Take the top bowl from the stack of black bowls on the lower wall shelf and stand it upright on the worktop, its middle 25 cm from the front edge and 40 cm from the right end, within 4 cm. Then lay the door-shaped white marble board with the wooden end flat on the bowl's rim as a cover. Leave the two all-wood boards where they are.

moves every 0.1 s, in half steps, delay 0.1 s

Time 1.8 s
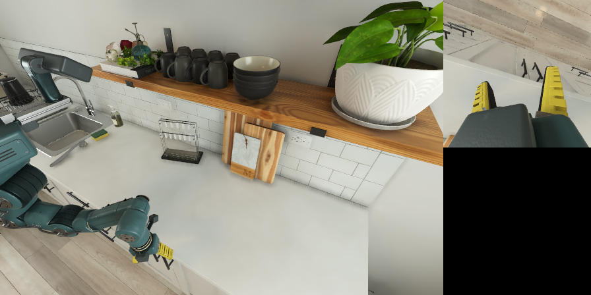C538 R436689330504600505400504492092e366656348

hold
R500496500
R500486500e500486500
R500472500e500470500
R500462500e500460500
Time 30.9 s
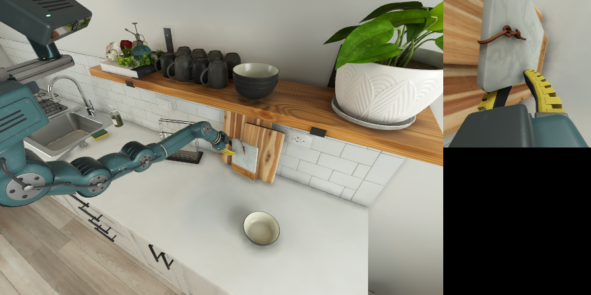C538 R513664452562574528483547414028e425613383

R508488477489520508500
R505490482491516509500
R504492486491512505500
R503494492494508501500
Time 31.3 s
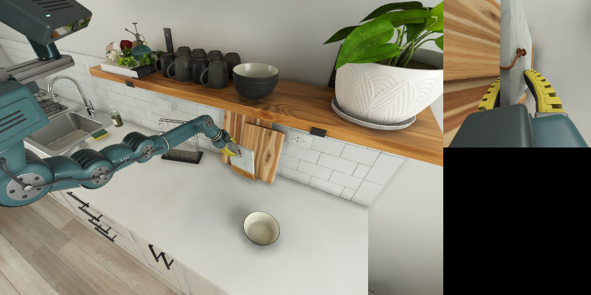C538 R514662446560579513468538413029e428605387

hold
hold
hold
R500500502500500500471
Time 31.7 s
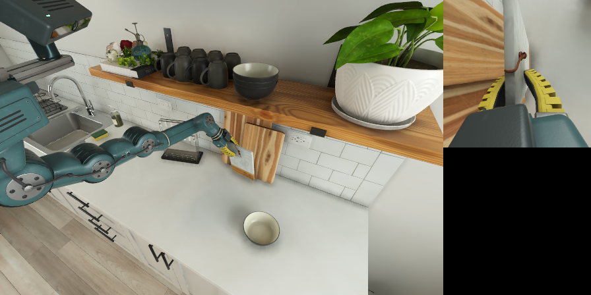C538 R514662445560580508464536414029e429602389

hold
hold
R500498500
hold
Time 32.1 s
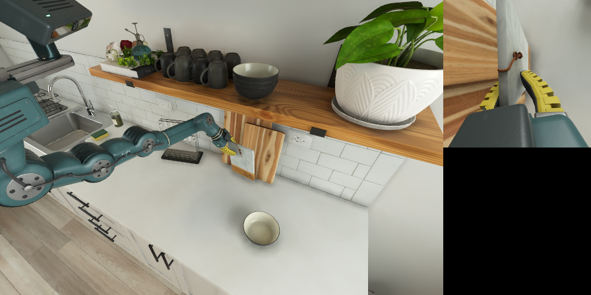C538 R514661445560580508464536414013e429602389

hold
R502500498504498503500
R508496489507496507500
R518490476513496510500
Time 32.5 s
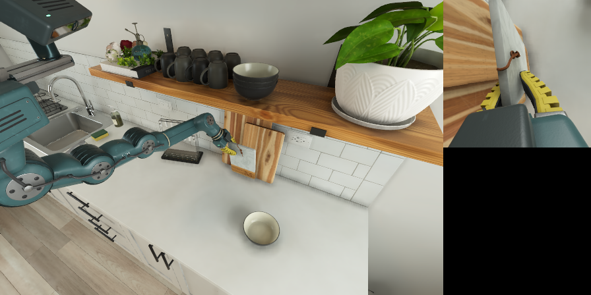C538 R515661445558581510464537414010e429603388

R529486468518496513500
R534486461520496515500
R535490459520494515500
R535492459520494515500
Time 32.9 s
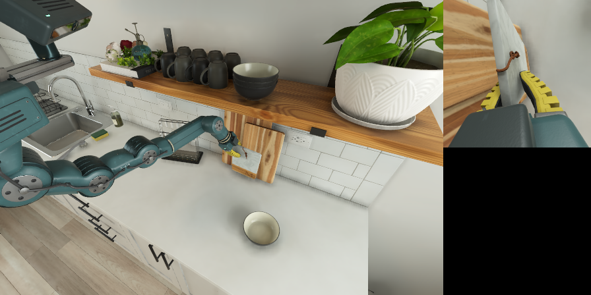C538 R520659438548585523462544418010e432606381

R535496457520494515500
R537498459520494515500
R537500459520494515500
R530498460520494513500
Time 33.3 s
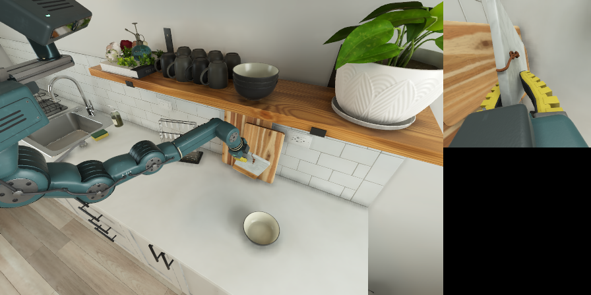C538 R527658429535585538460551424010e439605372

R522494461517494511500
R511482467511496506500
R500464472
R492458474e483522479
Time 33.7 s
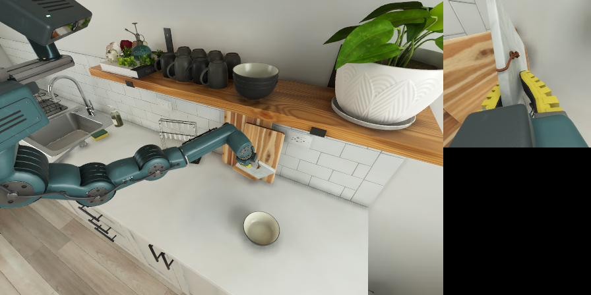C538 R530657420527584548458555427010e445604365

R493462481e484518483
R496466487e490510488
Re493504495
R502488500
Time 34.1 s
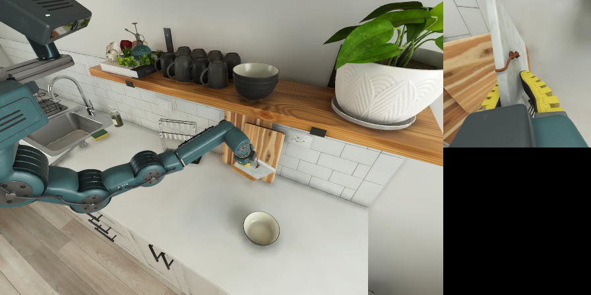C538 R528651416527584548458555428010e442608362

hold
hold
hold
hold
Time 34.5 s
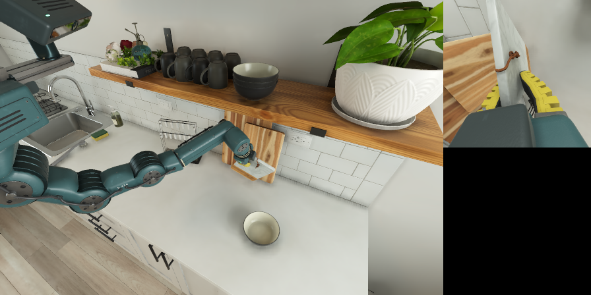C538 R528651416527584548458555427010e442608362

R506490503
hold
hold
hold
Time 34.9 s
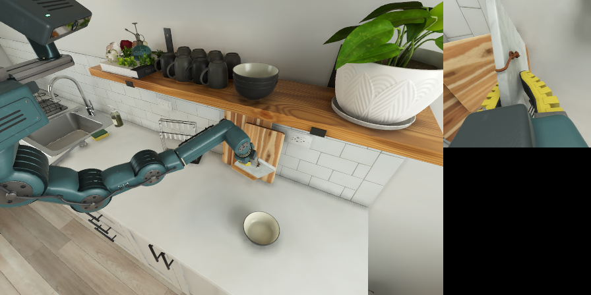C538 R528650417527584548458555428010e442607362

R488490488500494500500
R473488476496488501500
R457490461489482504500
R446488455485478506500
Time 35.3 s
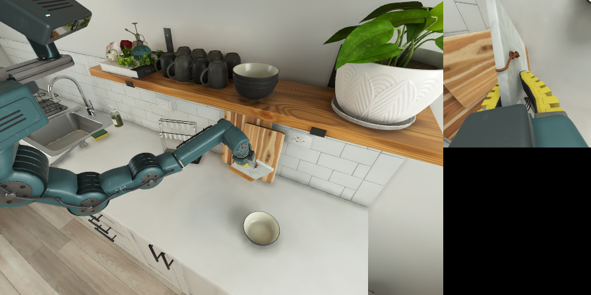C538 R524650413523585547462552423010e441609361

R443486451483474506500
R444490453481472507500
R452490458479472505500
R457490463477472505500
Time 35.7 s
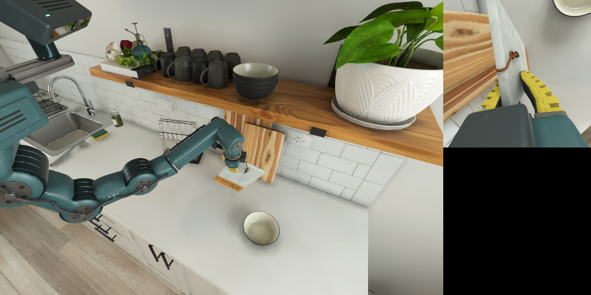C538 R512648403510592537477538411009e437611357

R460492468477472505500
R466494471477472503500
R470494473478472501500
R471496477478472501500
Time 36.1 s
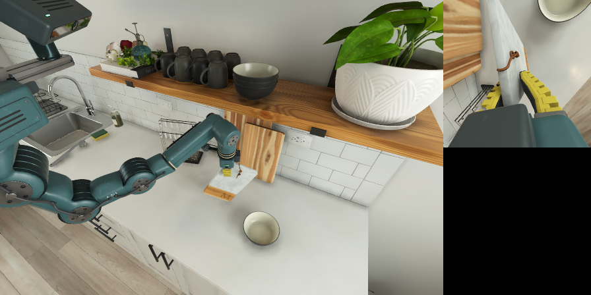C538 R503647396502598522496522403009e435611358

R475496480478472499500
R479494481478472499500
R480492483476472496500
R480494485475474494500
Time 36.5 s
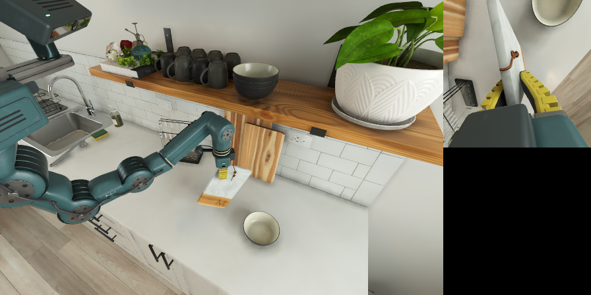C538 R498647391500600506517506402009e433611359

R480494487475474494500
R481494489475474492500
R483490491475476490500
R481490493475478490500
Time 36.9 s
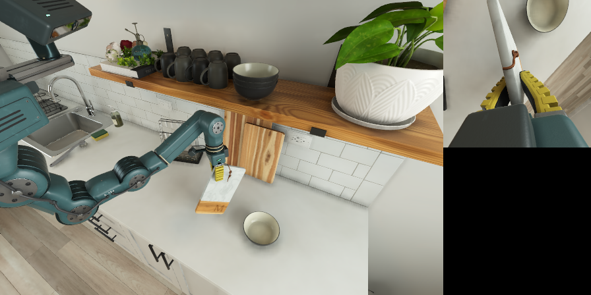C538 R494647389506599487537486408009e428613362

R483488493475478488500
R482488495474478486500
R482488495474478484500
R486488498476480484500
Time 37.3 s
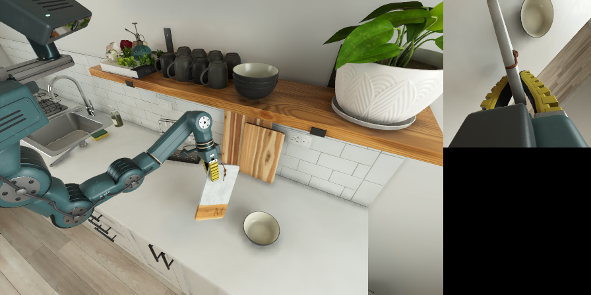C538 R489646387519594471549466420009e422616364

R486490496476480482500
R489490494474480482500
R491492493475480480500
R495492493477478478500
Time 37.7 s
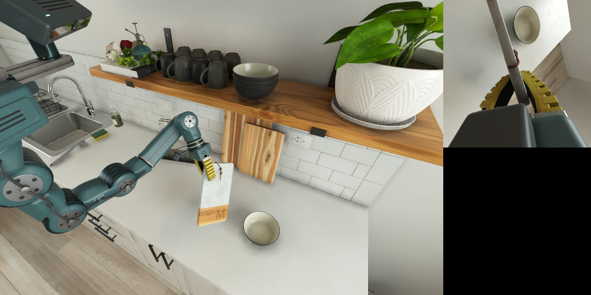C538 R486645386536584460556446437010e415621363

R497494491479478479500
R502496488479480479500
R506496485479480477500
R507498483482480475500
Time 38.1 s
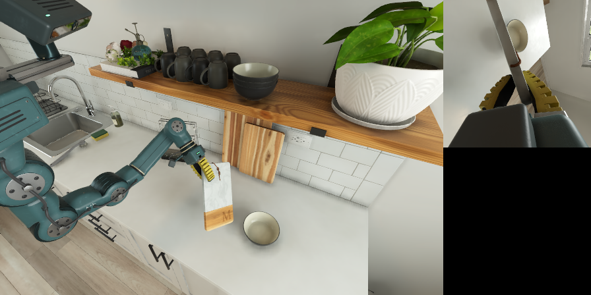C538 R486645383555571457555430455011e408626358

R509500481482480473500
R513500482482480473500
R517502482484480473500
R519504481486480474500
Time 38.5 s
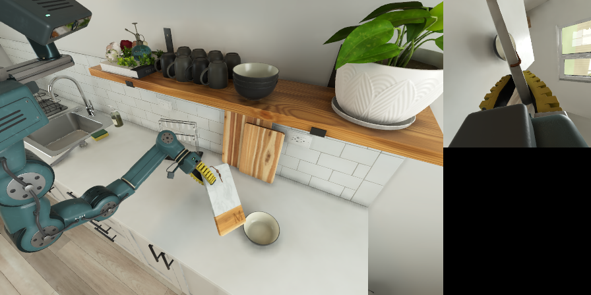C538 R489646379574554460547416473011e401633349

R523504481486478472500
R525506482486478470500
R531512480488480470500
R537518479490480470500
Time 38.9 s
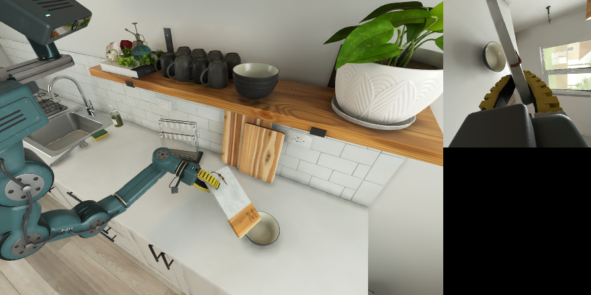C538 R494648375589535471533406488011e395638339

R548526477492478471500
R555534472492478471500
R561544469494480471500
R564548467498482473500
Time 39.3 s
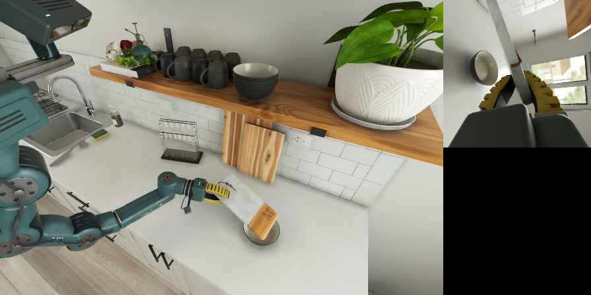C538 R505656370598515487515401497011e391644332

R561546469499484480500
R555540472498488484500
R544528478500494488500
R531516482501498490500
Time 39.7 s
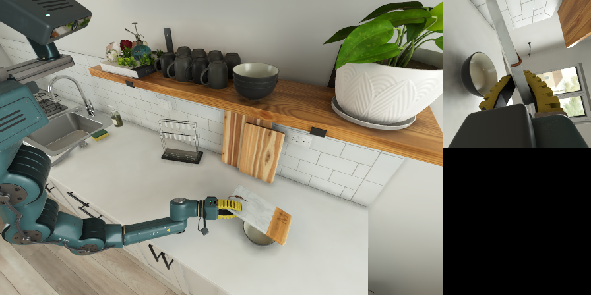C538 R517668364600504500504400500011e394650331

R518500491
hold
hold
hold
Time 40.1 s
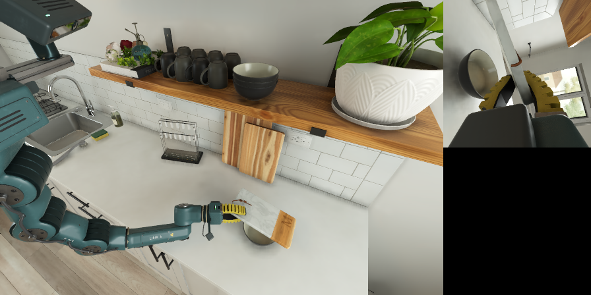C538 R519670362600502501502400499011e397651331

R502506500
R502522500
R500532500
R502532502
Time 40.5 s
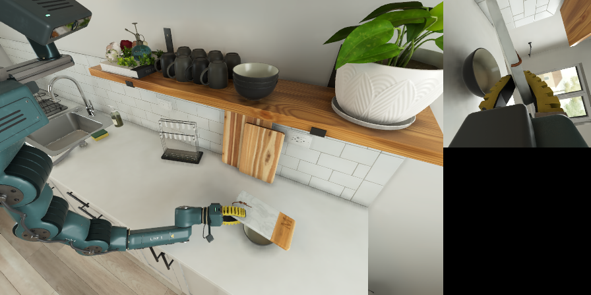C538 R519674362600502500502400499011e398652331

R502530502500500498500
R500526500500500500500
R496522499499500504500
R494520501499500506500
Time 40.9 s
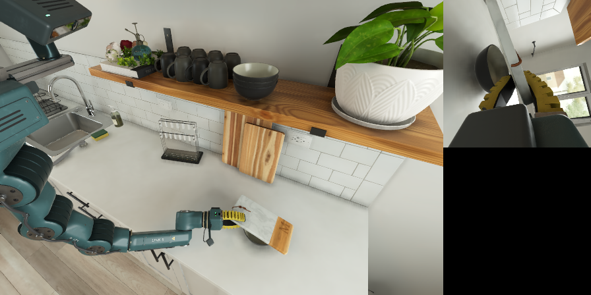C538 R519682362600504500504400499011e400653331

R492524501500500510500
R492526501500500512500
R494526501500500512500
R496524501500498512500
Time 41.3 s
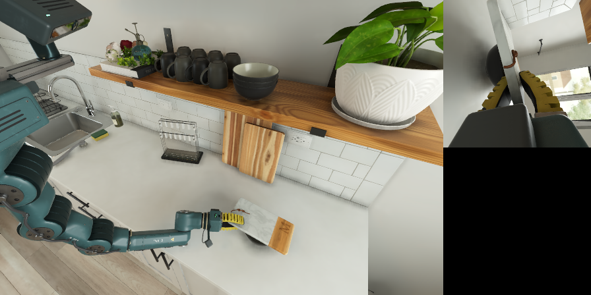C538 R518687362599512500512401500009e399652331

R496524501500498512500
R496522499500500512500
R496516499
hold
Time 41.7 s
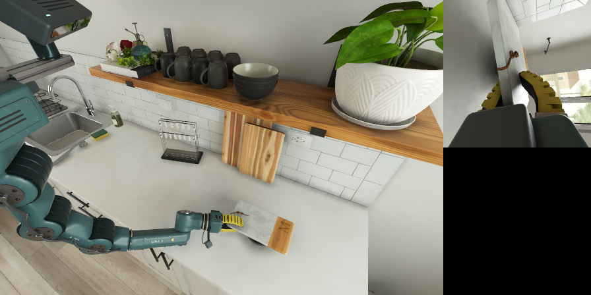C538 R518691362598520500520402500011e400652332

hold
hold
R498504500499500504536
hold
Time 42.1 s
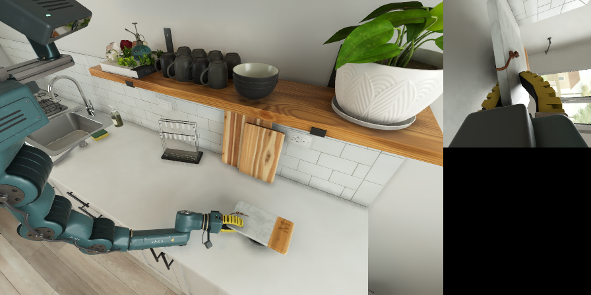C538 R518691362598520501520402500011e400652332

hold
hold
hold
hold
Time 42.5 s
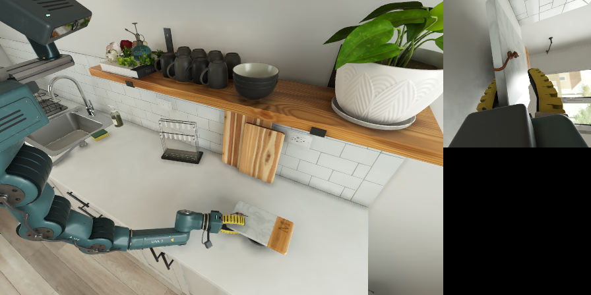C538 R518692362598521501521402500046e400652332

R488500500
R468500499
R448502498
R437500499
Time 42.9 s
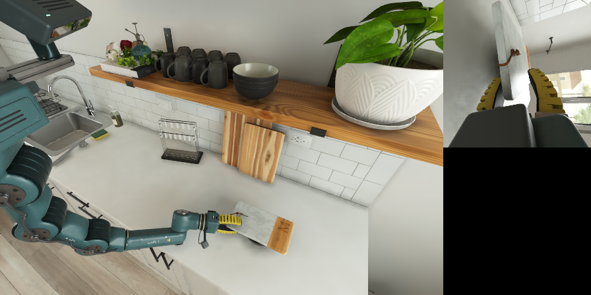C538 R513692362598522501522402500046e397652331

R431498500500500500500
R429494499
R435476500499500504524
R443450500500502512500
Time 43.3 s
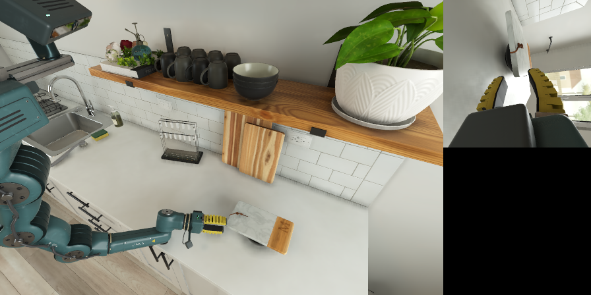C538 R497691362597523501523403500046e384652326

R449428500501502520500
R453420501500500524500
R464430501499500520500
R475448502498500514500
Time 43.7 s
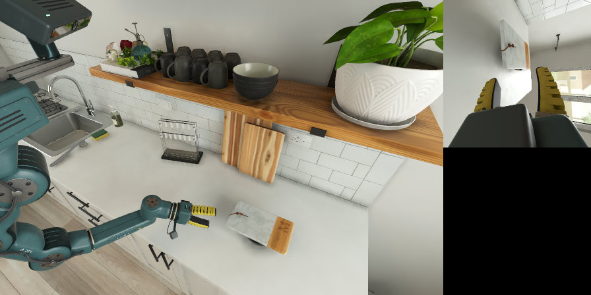C538 R486675362593537501537407500070e376643318

R486468502499500508500
hold
hold
hold
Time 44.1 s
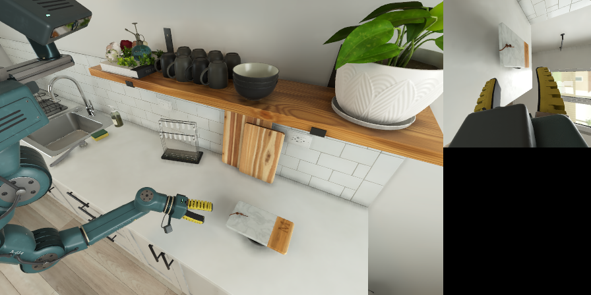C538 R484670362591542501542409501070e375638315

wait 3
R498500498
R496500497
hold
hold
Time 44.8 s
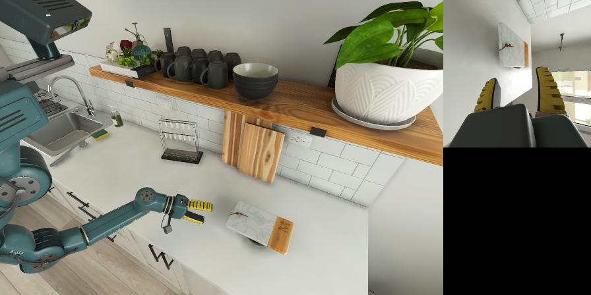C538 R483670362591542501542409501070e374638315

hold
hold
hold
hold
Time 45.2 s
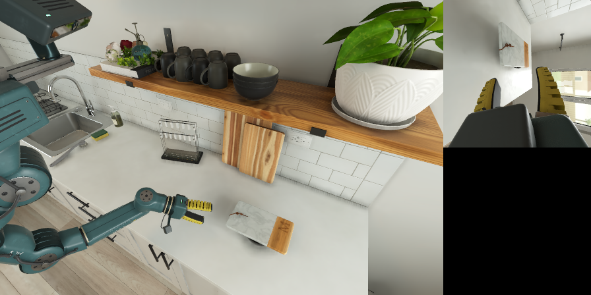C538 R483670362591542501542409501070e374638315

hold
hold
hold
hold
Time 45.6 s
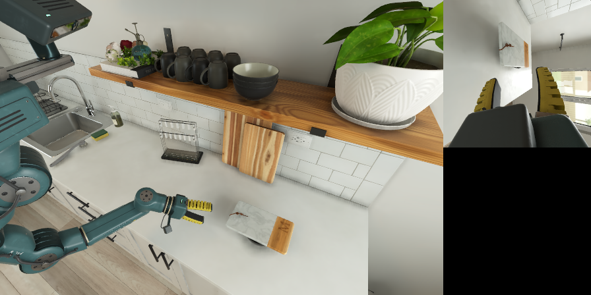C538 R483670362591542501542409501070e374638315

done
